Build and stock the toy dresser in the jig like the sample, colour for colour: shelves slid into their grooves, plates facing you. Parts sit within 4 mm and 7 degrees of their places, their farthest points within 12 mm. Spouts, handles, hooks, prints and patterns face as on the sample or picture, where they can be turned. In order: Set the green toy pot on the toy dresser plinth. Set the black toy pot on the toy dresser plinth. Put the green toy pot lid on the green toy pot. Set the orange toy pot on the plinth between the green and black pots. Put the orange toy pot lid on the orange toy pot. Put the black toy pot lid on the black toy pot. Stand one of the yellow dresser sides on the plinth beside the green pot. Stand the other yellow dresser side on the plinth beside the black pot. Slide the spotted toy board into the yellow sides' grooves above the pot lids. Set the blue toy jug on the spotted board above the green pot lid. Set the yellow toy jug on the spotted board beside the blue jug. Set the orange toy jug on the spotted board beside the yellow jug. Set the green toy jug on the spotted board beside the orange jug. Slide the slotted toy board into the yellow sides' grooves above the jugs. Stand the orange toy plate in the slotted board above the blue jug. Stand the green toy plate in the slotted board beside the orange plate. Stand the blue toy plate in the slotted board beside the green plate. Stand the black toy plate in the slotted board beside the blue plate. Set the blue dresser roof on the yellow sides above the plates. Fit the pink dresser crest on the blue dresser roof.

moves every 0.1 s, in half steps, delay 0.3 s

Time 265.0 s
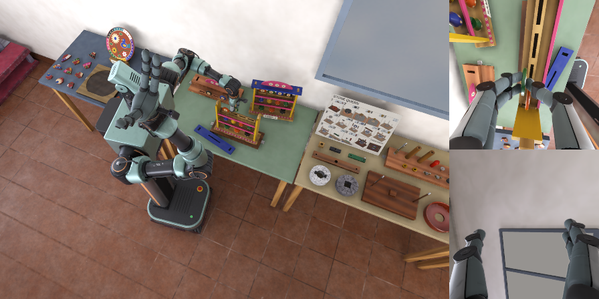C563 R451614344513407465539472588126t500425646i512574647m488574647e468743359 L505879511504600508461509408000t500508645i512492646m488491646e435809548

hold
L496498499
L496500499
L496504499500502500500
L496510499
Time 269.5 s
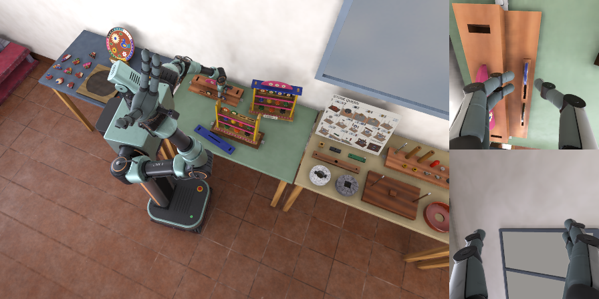C563 R451614344513407465539472588126t500425646i512574647m488574647e468743359 L485928575503600508459509409032t500525645i512476647m488476646e428817544

hold
hold
L498498500
L498496500
L498496500
hold
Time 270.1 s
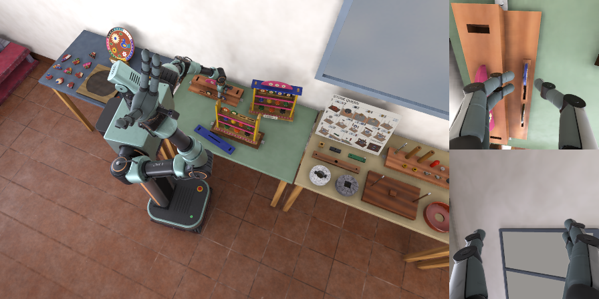C563 R451614344513407465539472588126t500425646i512574647m488574647e468743359 L485928575504600508459509409032t500525645i512476647m488476646e428818543

hold
hold
L496504497t500495500i500505500m500504500
L497514495500502500500
L498526498t500495500i500505500m500504500
L498532498t500495500i500505500m500504500
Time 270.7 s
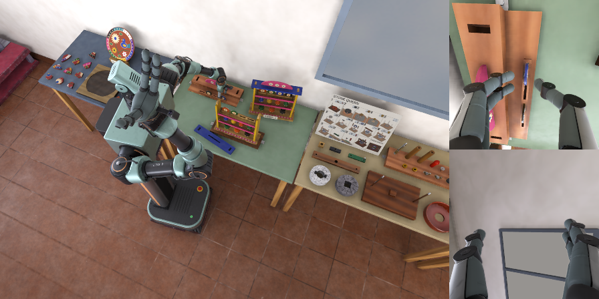C563 R451614344513407465539472588126t500425646i512574647m488574647e468743359 L485928575504600508459509409032t500525645i512476647m488476646e428818543

L498526498t500495500i500505500m500504500
L498518498t500495500i500505500m500504500
Lt500495500i500505500m500504500
Lt500495500i500505500m500504500
Lt500495500i500505500m500504500
